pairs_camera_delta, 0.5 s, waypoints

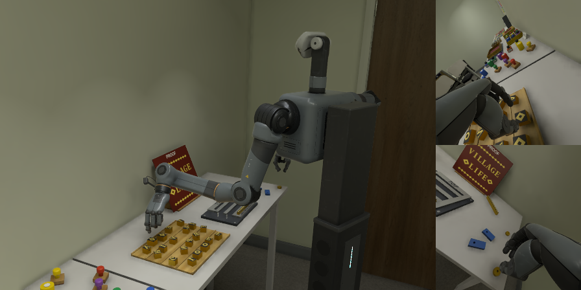R 344 130 2126, -3 96 28, -90 -15 42, 16, tips 17 31 124, 25 63 125, 6 63 125, -13 41 67. L -253 324 1551, -3 97 25, 20 -24 95, 16, tips 17 -23 124, 26 -69 125, 6 -44 75, -13 -40 67. Base. Camera 1613, 2 -96 -27

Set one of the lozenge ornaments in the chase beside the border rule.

R: position x=+0 y=-1 z=-1 rotation rx=+0.1 ry=-0.3 rz=+0.2 grip=-1 thumb thumb_x=+0 thumb_y=+0 thumb_z=+0 index index_x=+0 index_y=+0 index_z=+0 middle middle_x=+0 middle_y=-1 middle_z=+0 ring ring_x=+0 ring_y=+0 ring_z=-2 | L: position x=-3 y=+31 z=+3 rotation rx=+0.0 ry=+0.2 rz=+0.0 thumb thumb_x=+0 thumb_y=+0 thumb_z=+0 index index_x=+1 index_y=+0 index_z=+0 middle middle_x=+0 middle_y=+0 middle_z=+0 ring ring_x=+0 ring_y=+1 ring_z=-1 | base forward=+0 left=+0 turn_left=+0.0
